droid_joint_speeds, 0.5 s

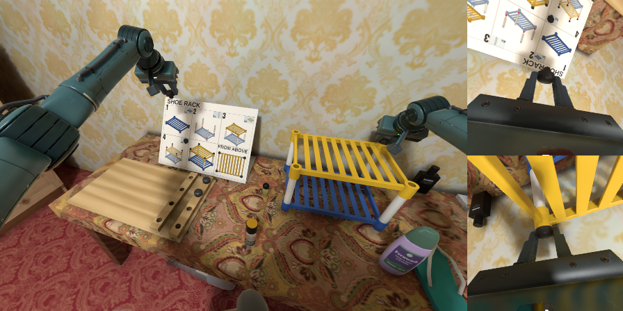R joints 80 45 -73 51 59 -56 31, 710 -471 216, 62 -22 -76, 35 94 1, 30. L joints 90 22 -56 42 54 -73 13, 753 279 348, 64 -1 -77, 1 100 0, 30. Torso joints 120. Base. Camera 114 8 563, 80 6 -60, 8 -100 0

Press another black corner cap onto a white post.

[0.04, 0.02, 0.01, 0.04, -0.01, -0.06, 0.00, 0.53, -0.01, 0.02, 0.00, 0.03, 0.00, -0.01, 0.01, 1.00, 0.001, 0.000, 0.000, 0.000]
